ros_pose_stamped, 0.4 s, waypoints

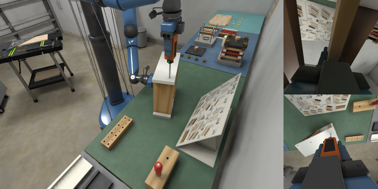R 681 110 1242, 4 2 -100, 50 -87 0, 46. L 571 196 949, 71 70 2, -70 71 0, 22. Base. Camera 1136 -266 1557, -64 31 -70, 49 87 -7
right_pose: {position: {x: 0.6807, y: 0.1099, z: 1.2417}, orientation: {x: -0.966, y: -0.256, z: -0.022, w: 0.005}}
right_gripper: {position: 0.0461}
left_pose: {position: {x: 0.5711, y: 0.1965, z: 0.9491}, orientation: {x: -0.264, y: 0.647, z: 0.271, w: 0.662}}
left_gripper: {position: 0.0222}
base: {forward: 0.0000, left: 0.0000, turn_left: 0.000}

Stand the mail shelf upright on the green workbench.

right_pose: {position: {x: 0.6812, y: 0.1057, z: 1.2554}, orientation: {x: -0.969, y: -0.247, z: -0.020, w: 0.006}}
right_gripper: {position: 0.0367}
left_pose: {position: {x: 0.5714, y: 0.1959, z: 0.9480}, orientation: {x: -0.265, y: 0.648, z: 0.270, w: 0.661}}
left_gripper: {position: 0.0000}
base: {forward: 0.0000, left: -0.0001, turn_left: 0.000}
